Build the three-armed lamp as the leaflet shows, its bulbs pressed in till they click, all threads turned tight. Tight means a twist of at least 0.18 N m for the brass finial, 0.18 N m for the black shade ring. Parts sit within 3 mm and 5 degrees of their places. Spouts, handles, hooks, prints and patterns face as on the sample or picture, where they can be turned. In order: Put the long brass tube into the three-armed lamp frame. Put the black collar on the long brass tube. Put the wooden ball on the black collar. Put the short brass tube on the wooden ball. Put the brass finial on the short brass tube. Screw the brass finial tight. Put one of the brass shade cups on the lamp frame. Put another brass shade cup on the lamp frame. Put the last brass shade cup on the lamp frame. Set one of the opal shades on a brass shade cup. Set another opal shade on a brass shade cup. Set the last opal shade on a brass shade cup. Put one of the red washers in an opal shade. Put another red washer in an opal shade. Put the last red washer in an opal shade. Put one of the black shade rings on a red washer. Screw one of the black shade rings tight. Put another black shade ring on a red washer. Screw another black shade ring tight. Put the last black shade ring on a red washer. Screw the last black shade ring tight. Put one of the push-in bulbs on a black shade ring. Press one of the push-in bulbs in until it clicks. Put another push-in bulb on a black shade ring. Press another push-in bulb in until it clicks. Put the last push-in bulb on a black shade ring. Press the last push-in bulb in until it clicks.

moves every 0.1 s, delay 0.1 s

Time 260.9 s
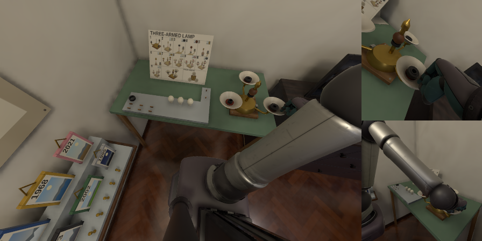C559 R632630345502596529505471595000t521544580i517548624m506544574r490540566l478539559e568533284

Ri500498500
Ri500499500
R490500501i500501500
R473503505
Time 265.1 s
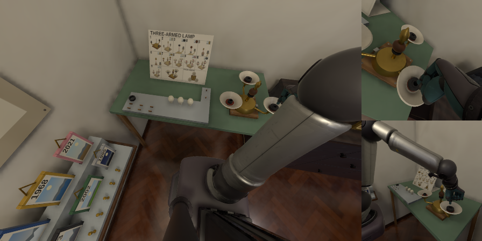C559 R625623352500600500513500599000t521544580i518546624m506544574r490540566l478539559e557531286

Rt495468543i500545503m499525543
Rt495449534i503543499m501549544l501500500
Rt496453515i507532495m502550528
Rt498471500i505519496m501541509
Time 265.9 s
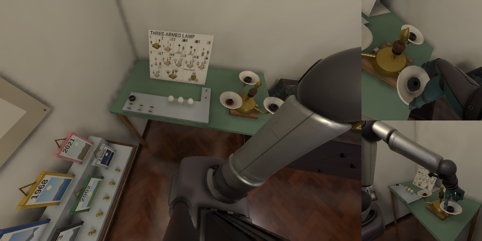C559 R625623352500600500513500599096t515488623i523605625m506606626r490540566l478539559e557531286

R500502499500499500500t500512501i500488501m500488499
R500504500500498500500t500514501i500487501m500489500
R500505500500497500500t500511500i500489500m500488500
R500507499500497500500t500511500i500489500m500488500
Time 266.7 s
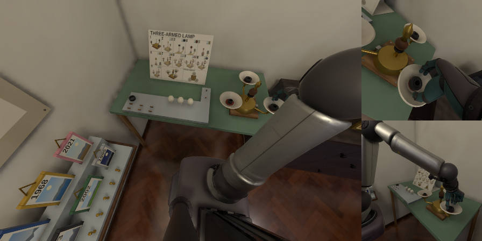C559 R626627352500600500509500600053t515513625i524581626m506582625r490540566l478539559e560532288

R500510499500497500500t500502500i500495500m500495500r500501500l501500500
R500509499t500503500i500495500m500495500
R500506499t500502500i500495500m500496500r500500501
R499503499i500495500m500495500
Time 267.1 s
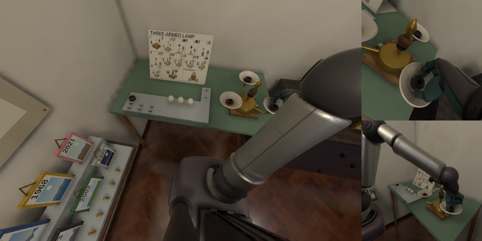C559 R626630352500600500505500600042t515519624i524575626m506576625r490541566l479539559e562533289

Rt500499500i500495500
Rt500501500i500499500m501500500
Rt501512498i499494499m500495499r500500498l500501499
Rt502524494i499489497m500491496r500500497l500500497
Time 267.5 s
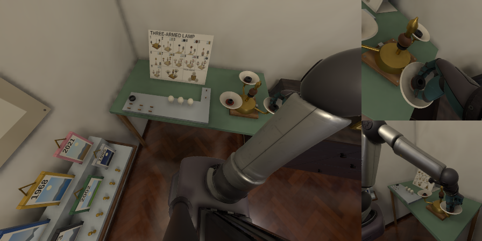C559 R626631352500600500505500600039t515519624i524573626m506574625r490540566l479539559e562533289

Rt502528492i499486497m499487496
R500500499500503499500r500500497l501500497
R500499499500508499500t502527492i498485496m500486496r500500497
R500499499500516500500l501501498
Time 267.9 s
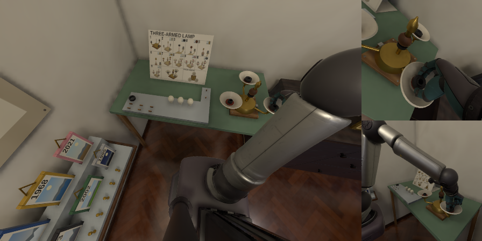C559 R626631352500600500507500600036t515522624i524572625m506573625r490540562l479539556e562533289

R500499499500523500500r500500497l500501498
R501499499500527500500t504528492i498486497l500500498
R500499499500529499500
R501499499500530499500t507528492r500501497l500501498
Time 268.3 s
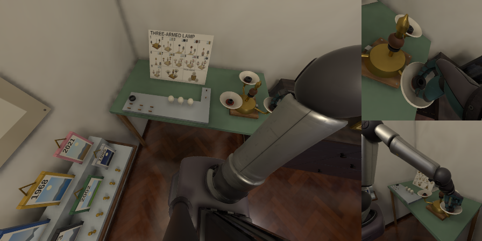C559 R625631353500600500532501595035t512522624i524571625m507573625r490540559l479540553e558531288

R501499499500529499500
R501499499501520500500
R501499498501511500500t507521495i498490498m499488497
R502498498t503507499i499497499m499496499r500500501
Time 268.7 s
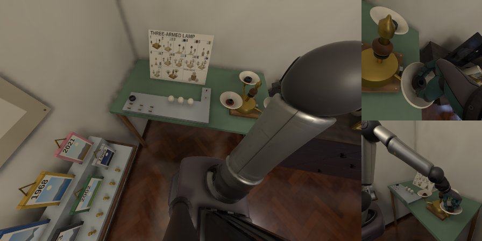C559 R625631353500600500557500582035t510522624i525570625m507574625r490541557l478541552e551530288

R502497498t501499500i500502500m500501500
Rt501497500i500504500m500503500
Rt500496500i500504500m501505500
Rm500503500
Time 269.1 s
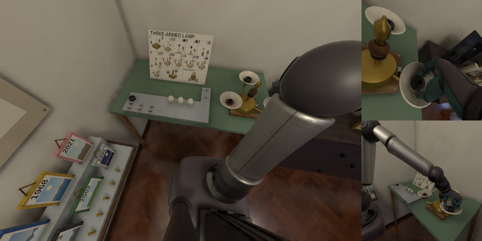C559 R626630353500600500559500581040t511520624i525574625m507576626r490541558l478541552e550530288

R499500499t500497500m500500499r500500501l500499501
Rt502498500i499501500m499499500r500498503
Rt503499500r500498503l500498505
R499492499500499500500t503500500r500500505
R498478499500498500500
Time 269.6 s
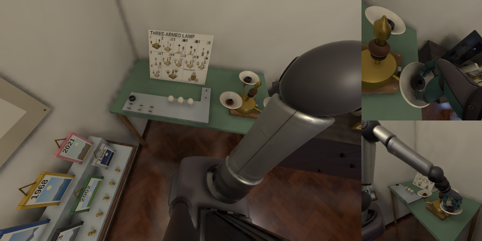C559 R626630353500600500559500581046t512516624i524576625m507577626r490539560l478540554e550530288

R492462501500494500500t502496501i499504500m500503500r500501503l501500502
R481450503500490500500r500500502l501500502
R467448504500486500500t501497500r500500502
R453454506500484500500l500500502
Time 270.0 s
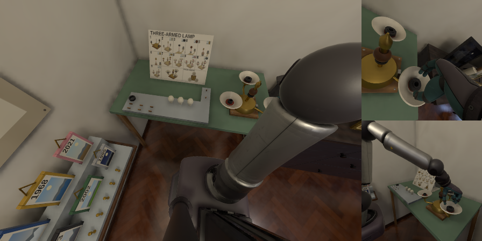C559 R623620353500600500554500584051t515513625i524579625m506579626r490540564l479539558e547528282

R443464508500484500500
R437475510500484500500
R433483510499484501500
R431490511499483501500
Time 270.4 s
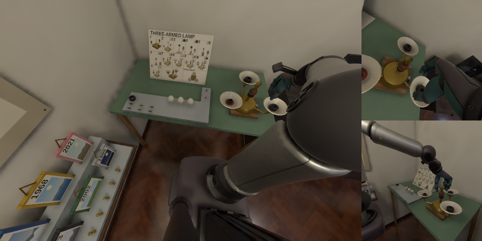C559 R606607356501600500538500593052t515513624i523580625m506580626r490540566l479539560e542526268

R430494511500483501500
R431498511500483500500
R431500510500484500500
R431503511500484500500
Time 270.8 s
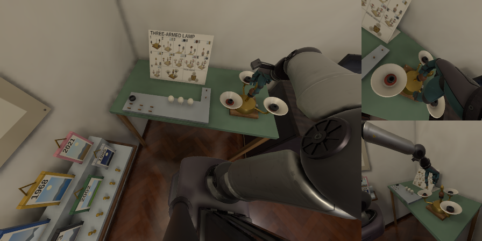C559 R582604360500600500519500598052t515513624i523580625m506580626r490540566l479539560e541526258

R430505511500484501500
R431506511500483501500
R431508511500483501500
R431509511500484500500
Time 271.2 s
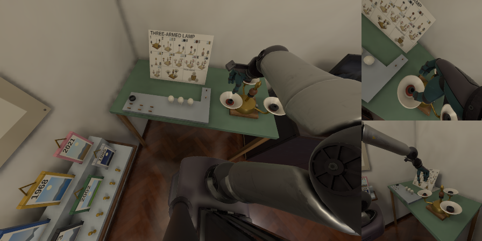C559 R558605364500600499500501600052t515513624i523580625m506580626r490540566l479539560e542526255

R431510511500484500500
R431511510500484501500
R432512510501484501500
R432513510501484501500
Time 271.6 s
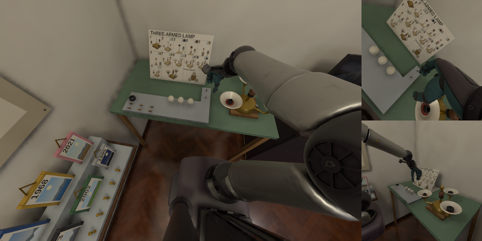C559 R535609368501600499481501598052t515513624i523580625m506580626r490540566l479539560e542526259

R432514511501483501500
R432514510500483500500
R433515511500484501500
R433515510500484500500e482505534
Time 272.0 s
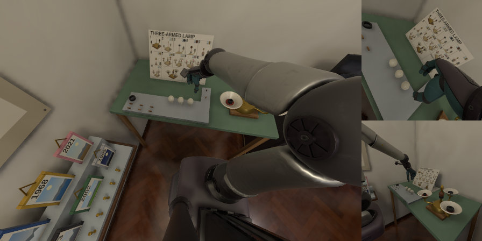C559 R511614371500600500462500592052t515513624i523580625m506580626r490540566l479539560e539526268

R434516510500484501500e479507535
R433517510500484501500
R434518510501484501500
R434518510501484501500
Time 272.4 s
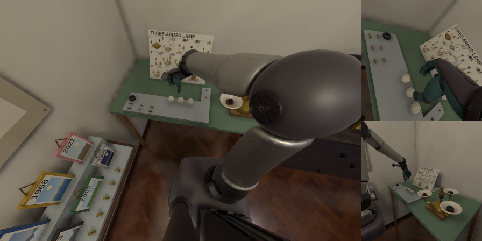C559 R488619375501600499445501583052t515513624i523580625m506580626r490540566l479539560e533528280

R434518510501483501500
R434518510500484501500
R434520510500484500500
R434520509500484500500
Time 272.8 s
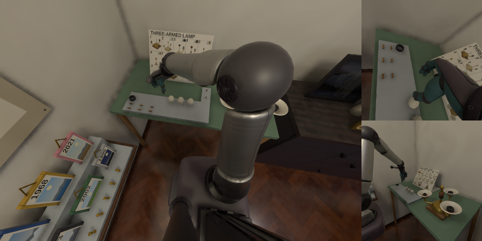C559 R465626379500600500430500571052t515513624i523580625m506580626r490540566l479539560e525533293

R434521509501484500500
R435521510501484501500
R436523510500485501500
R437524510500488501500
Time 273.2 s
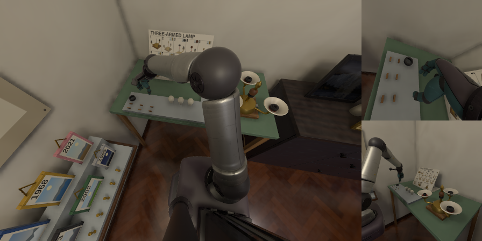C559 R442633382501600500418501557052t515513624i523580625m506580626r490540566l479539560e515543306

R442523508500492501500
R453520506
R468514504
R483507502
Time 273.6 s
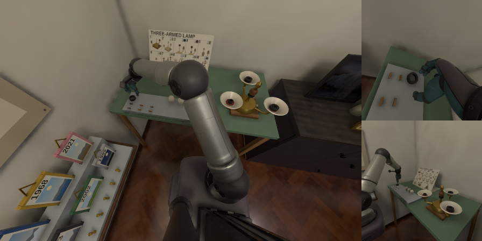C559 R422641385501600499412501547052t515513624i523580625m506580626r490540566l479539560e503556315

hold
hold
hold
hold
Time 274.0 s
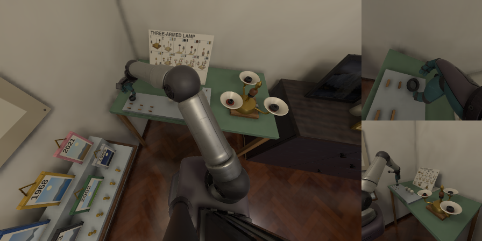C559 R418644386500600499412500547052t515513624i523580625m506580626r490540566l479539560e500559316

hold
R502499499
R503498499
hold
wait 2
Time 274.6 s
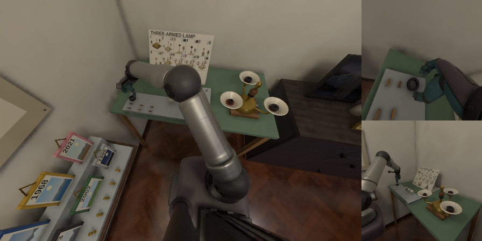C559 R418643386500600500412500547052t515513624i523580625m506580626r490540566l479539560e501559316

hold
R501510498
R500520498
R501525498e493510504
R501521499t500505500i500495500m500494500
R501514498
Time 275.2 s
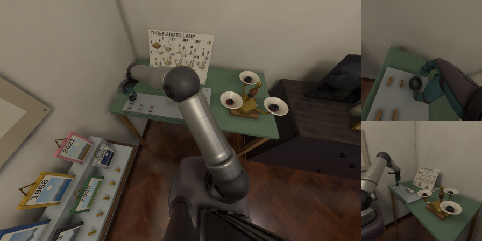C559 R418649386500600499412500547052t515513624i523580625m506580626r490540566l479539560e500560317

R501509498t500505500i500495500m500494500
Rt500504500i500495500m500494500
Rt500504500i500495500m500494500
Rt500499500i500495500m500499499
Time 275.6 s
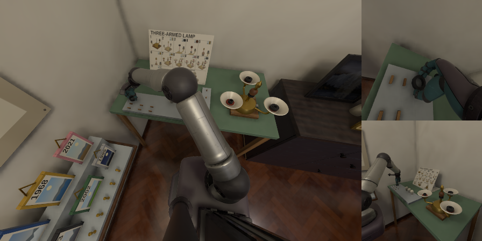C559 R418653386500600500412500547041t515518624i523574625m506573626r490540566l479539560e499562318

Ri500498500m500500499
Rt500505500m500497499l500500499
Rt501511499i500498499m500494499r500500497l501500498
Rt500506500i500499500m500497500l501500497
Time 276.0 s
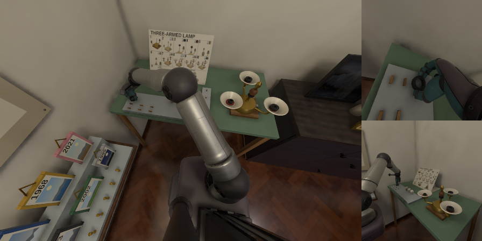C559 R418653386500600500412500547040t515517624i523572626m506572625r490540566l479539560e499562318

Rt500506499i500498499m500497499r500500497
R500495499t500506499m500496499r500500497l500500497
R501488499t500507499
R508479498i500497500r500500497l500501498
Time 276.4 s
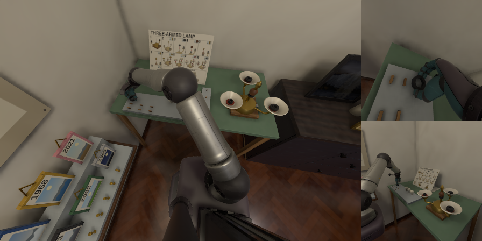C559 R418653386500600499412500547038t515518624i524572625m507571625r490540562l479539556e499562318

R521473496501501500500t500508499m500495499l500501498
R538472494501502500500r500501498
R552473491500504500500r499501498l500501498
R561475490500505500500
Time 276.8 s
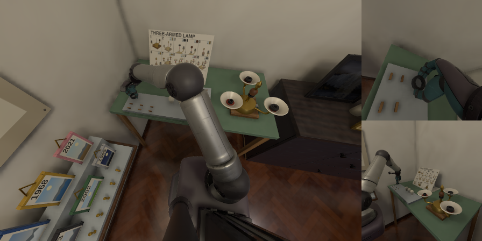C559 R424645385500600500412500547038t515518624i524572625m507571626r491540559l479540554e504555315

R565477489500505500500r500501498
R566479488500505500500t501510498i499496499l500501499
R567481488499505500500m499494498l500501499
R567483488499506500500r499501499l500501499
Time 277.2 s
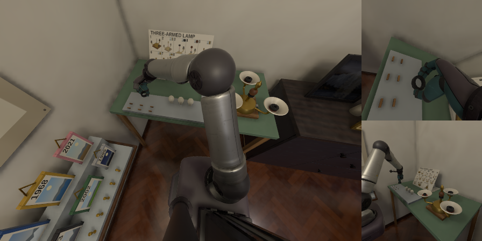C559 R445637382500600501415499553038t515518624i524572625m507571626r490542557l478541552e518543308

R567483489499506499500
R567484489500507499500
R568484489500507500500r500501499
R568485488500508500500
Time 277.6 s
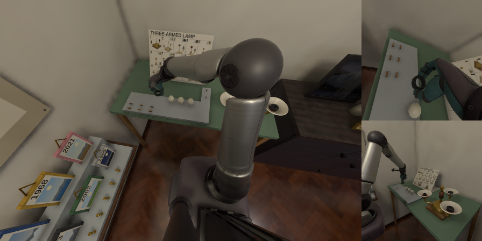C559 R467632378500600500419500559038t516519624i523572625m506571625r489542556l478542551e531535299

R568485488499509500500
R568486488499509499500
R568487489499509500500
R568487489500510500500
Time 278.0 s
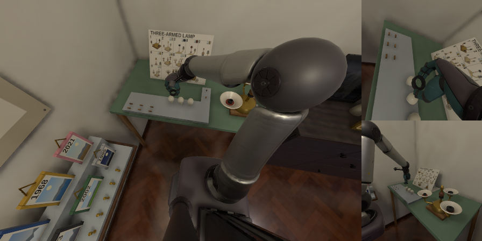C559 R490627375500600500425500567038t516519624i523572625m506571625r490543556l478542551e540530288

R568488488500510500500
R568488488500511499500
R568489488500511499500t499510498
R568489488500512500500
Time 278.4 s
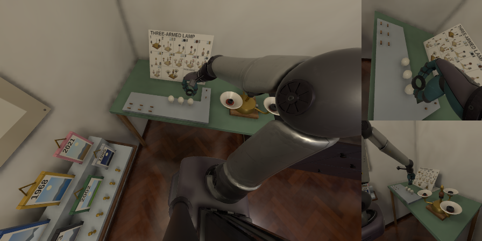C559 R513623372500600500434500575038t516519624i523572625m506571625r490543556l478542551e543527277

R569490488500512500500
R569491489499513500500
R569492489499513500500
R569494489499513500500
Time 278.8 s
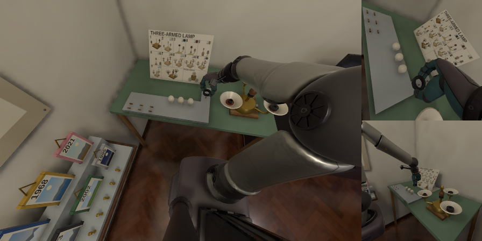C559 R537619368500600500445500584037t515519624i523571625m506571625r490543556l478542551e544526270

R569496488500513500500
R562501489500511499500
R551506491500508499500
R534508494
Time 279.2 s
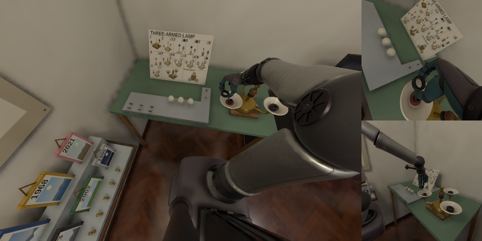C559 R559618365499600500458500591037t515519624i523571625m506571625r490543556l478542551e544526269

R518506496500502500500
hold
hold
hold
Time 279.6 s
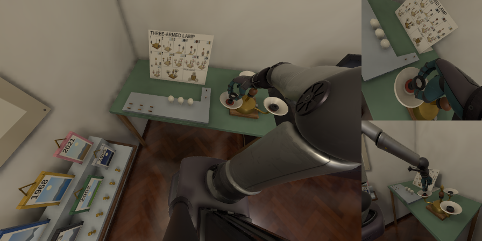C559 R568620363500600500462500593037t515519624i523571625m506571625r490543556l478542551e546526271

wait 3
R500500500
hold
hold
R500500499
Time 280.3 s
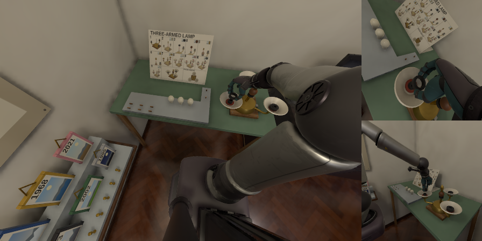C559 R568621363500600500462500593037t515519624i523571625m506571625r490543556l478542551e546526271

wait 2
R500508498
R500517498501500499500
R500521498
R500519498
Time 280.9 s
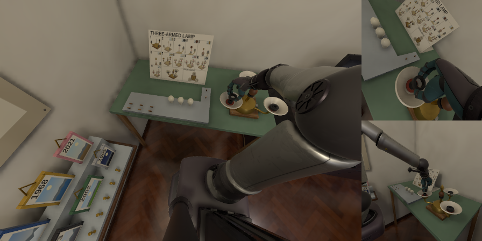C559 R568623363500600500462500593037t515519624i523571625m506571625r490543556l478542551e546526272

R500516498
R500513499
R500509499
Rt500507499i500497499m500495498
